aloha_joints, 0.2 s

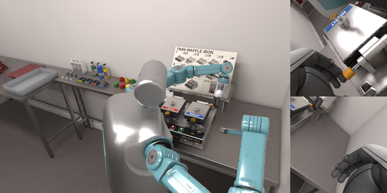R joints 145 76 -105 124 110 -72 11, 400 -263 292, 0 0 -100, 77 64 0, 34, tips 15 22 125, 23 71 126, 6 71 125. L joints 102 23 -90 44 119 -103 -109, 571 214 150, 11 10 -99, 67 72 15, 25, tips 15 -27 125, 24 -66 125, 6 -67 126. Torso joints 282. Base. Camera -55 -711 909, 16 83 -54, 97 -24 -9
[1.785, 0.401, -1.570, 0.760, 2.071, -1.799, -1.896, 0.26, 0.015, -0.027, 0.125, 0.024, -0.066, 0.125, 0.006, -0.067, 0.126, 2.531, 1.333, -1.833, 2.172, 1.913, -1.259, 0.191, 0.36, 0.015, 0.022, 0.125, 0.023, 0.071, 0.126, 0.006, 0.071, 0.125, 0.282, 0.000, 0.000, 0.000]

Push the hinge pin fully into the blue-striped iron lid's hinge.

[1.784, 0.432, -1.566, 0.808, 2.072, -1.793, -1.879, 0.26, 0.015, -0.027, 0.125, 0.024, -0.066, 0.125, 0.006, -0.067, 0.126, 2.531, 1.332, -1.833, 2.173, 1.912, -1.259, 0.192, 0.36, 0.016, 0.022, 0.125, 0.023, 0.071, 0.126, 0.006, 0.071, 0.125, 0.282, 0.000, 0.000, 0.000]
